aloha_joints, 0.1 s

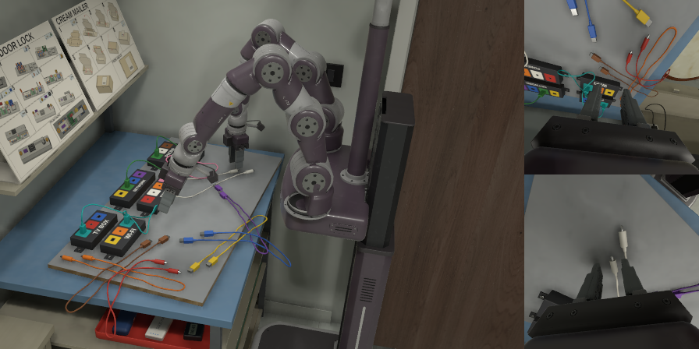R joints 11 26 22 119 -3 13 -49, 361 -250 57, -1 -1 -100, -65 76 0, 36. L joints 14 11 12 121 15 17 -26, 440 264 193, 34 0 -94, -3 100 0, 36. Torso joints 751. Base. Camera -19 1512 1074, 14 -85 -51, -98 -19 6
[0.241, 0.197, 0.203, 2.116, 0.265, 0.297, -0.454, 0.38, 0.192, 0.458, 0.378, 2.075, -0.055, 0.235, -0.850, 0.38, 0.751, 0.000, 0.000, 0.000]

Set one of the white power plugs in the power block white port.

[0.267, 0.077, 0.213, 2.251, 0.214, 0.318, -0.399, 0.38, 0.190, 0.457, 0.380, 2.073, -0.057, 0.233, -0.845, 0.38, 0.752, 0.000, 0.000, 0.000]
